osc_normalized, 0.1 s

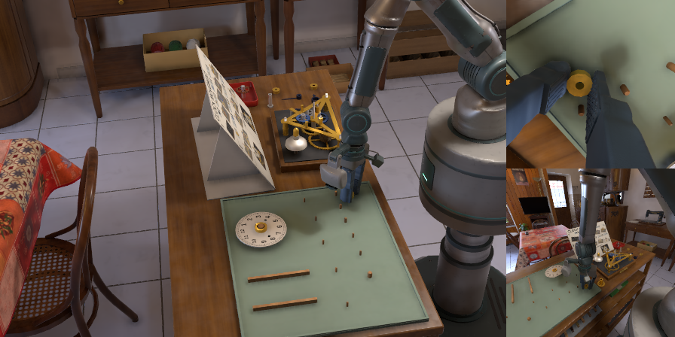R 404 159 21, 5 8 -100, 55 83 10, 23. Base. Camera 555 1607 1242, 5 -79 -61, -100 -3 -5

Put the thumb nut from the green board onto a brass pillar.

[-0.004, -0.027, 0.052, 0.000, 0.000, 0.115, 1.00, 0.000, 0.000, 0.000]
